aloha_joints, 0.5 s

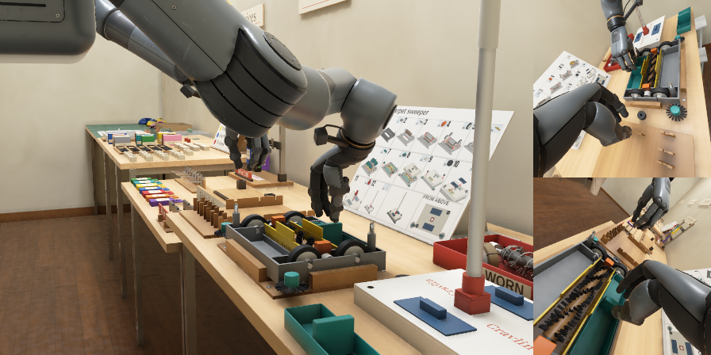R joints 36 25 -48 87 70 -63 -47, 528 23 909, 2 3 -100, -4 100 3, 24, tips 17 26 124, 25 67 125, 6 66 124, -13 40 62. L joints 18 91 -51 128 69 -26 1, 448 260 972, -1 0 -100, -68 73 1, 16, tips 16 -30 124, 25 -63 124, 6 -63 124, -13 -40 66. Torso joints 796. Base. Camera 84 -846 1130, 34 92 -16, 94 -35 0
[0.317, 1.594, -0.895, 2.242, 1.207, -0.458, 0.012, 0.16, 0.016, -0.030, 0.124, 0.025, -0.063, 0.124, 0.006, -0.063, 0.124, -0.013, -0.040, 0.066, 0.634, 0.441, -0.845, 1.518, 1.219, -1.101, -0.825, 0.25, 0.017, 0.026, 0.124, 0.025, 0.067, 0.125, 0.006, 0.066, 0.124, -0.013, 0.040, 0.062, 0.796, 0.000, 0.000, 0.000]

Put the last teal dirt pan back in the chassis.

[0.318, 1.594, -0.895, 2.241, 1.208, -0.458, 0.011, 0.17, 0.016, -0.030, 0.124, 0.025, -0.063, 0.125, 0.006, -0.062, 0.124, -0.013, -0.040, 0.066, 0.489, 0.682, -0.733, 1.837, 1.285, -1.188, -0.791, 0.26, 0.017, 0.026, 0.124, 0.025, 0.068, 0.125, 0.006, 0.067, 0.124, -0.013, 0.040, 0.067, 0.796, 0.000, 0.000, 0.000]
